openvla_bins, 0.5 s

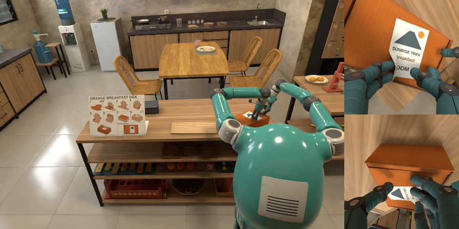R 651 -30 1661, -45 77 44, 45 63 -64, 29, tips 0 -23 146, 12 22 147, -12 22 147. L 602 8 1596, 7 62 78, 63 -63 44, 28, tips 0 24 145, 12 -22 146, -12 -22 147. Base. Camera 1813, -6 -84 -54

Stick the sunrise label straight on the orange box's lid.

128 128 128 128 128 128 72 128 128 128 128 127 127 128 128 128 127 129 129 125 141 109 58 128 128 128 128 128 128 128 128 128 128 128 128
